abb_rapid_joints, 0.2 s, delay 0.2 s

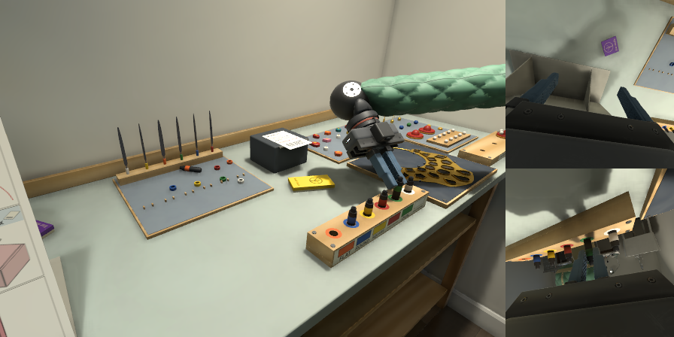R joints 68 64 -81 109 125 -108 66, 542 -338 69, -78 21 -59, -26 -97 0, 13. L joints 91 53 -83 97 91 -98 44, 818 332 237, 0 0 -100, 0 -100 0, 110. Torso joints 617. Base. Camera 297 182 349, 73 -52 -45, -58 -81 -1
T_ROB_R: MoveAbsJ [68.0,63.6,-81.3,109.5,124.8,-108.3,65.9], vmax, fine, tool0;
T_ROB_R: g_MoveTo 13.3;
T_ROB_L: MoveAbsJ [91.3,52.6,-82.5,96.6,91.5,-98.1,44.2], vmax, fine, tool0;
T_ROB_L: g_MoveTo 110.0;
Set_torso [616.7];
Set_base [0.0,0.0,0.0];

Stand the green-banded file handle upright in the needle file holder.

T_ROB_R: MoveAbsJ [68.1,63.3,-83.0,108.9,123.9,-107.1,64.8], vmax, fine, tool0;
T_ROB_R: g_MoveTo 8.3;
